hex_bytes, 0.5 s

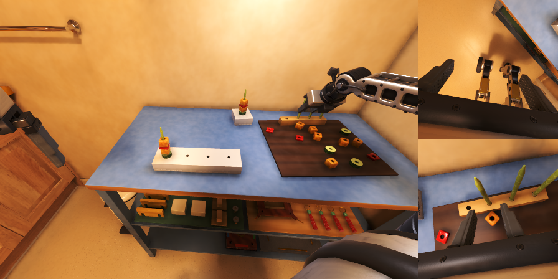R 395 337 576, -2 79 61, 100 0 2, 41. L -310 203 160, 0 100 0, 90 0 44, 110. Camera 1257, 0 65 76, 100 0 0

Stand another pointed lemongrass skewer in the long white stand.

814804901800800800BAA800800800800800800000
